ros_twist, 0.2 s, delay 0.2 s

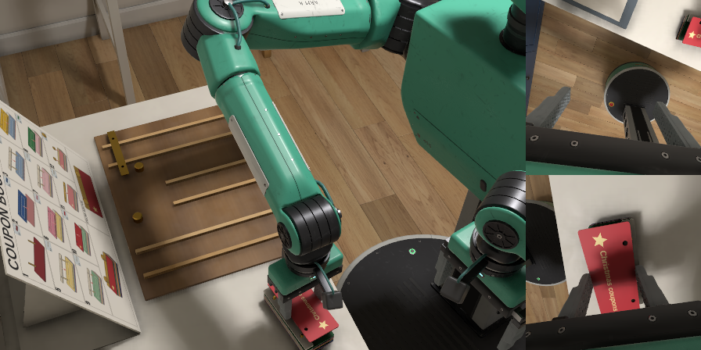R 517 60 51, 0 -1 -100, 100 -2 0, 57. L 400 280 233, 0 0 -100, 0 -100 0, 110. Base. Camera 905 539 1059, -36 -56 -75, -84 54 0

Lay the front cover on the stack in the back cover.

right_twist: {linear: {x: -0.001, y: 0.000, z: -0.013}, angular: {x: 0.00, y: 0.00, z: 0.00}}
right_gripper: {position: 0.048}
left_twist: {linear: {x: 0.000, y: 0.000, z: 0.000}, angular: {x: 0.00, y: 0.00, z: 0.00}}
left_gripper: {position: 0.110}
cmd_vel: {linear: {x: 0.000, y: 0.000}, angular: {z: 0.00}}
